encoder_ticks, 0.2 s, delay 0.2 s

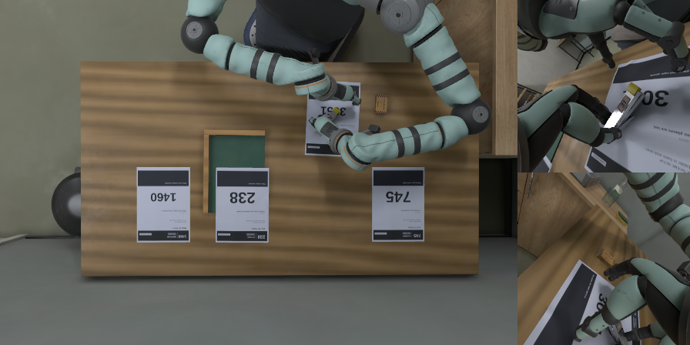R joints 101 12 -66 95 107 -72 14, 339 213 44, 0 0 -100, -29 96 0, 81, tips 13 -11 103, 18 89 104, 3 90 105. L joints 58 81 -38 116 142 -85 -32, 433 222 23, 0 0 -100, 18 98 0, 16, tips 15 -21 105, 18 -50 106, 6 -50 105. Torso joints 139. Base. Camera 631 109 1313, 0 2 -100, -50 87 2
3193,2181,1298,3124,3263,1227,2210,81,13,-11,103,18,89,104,3,90,105,2706,2969,1621,3372,3665,1086,1681,16,15,-21,105,18,-50,106,6,-50,105,139,0,0,2048

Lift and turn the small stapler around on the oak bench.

3193,2181,1298,3124,3263,1227,2210,81,13,-10,104,17,89,104,3,90,106,2706,2969,1620,3372,3665,1086,1681,28,13,-19,104,18,-60,105,4,-59,106,139,0,0,2048
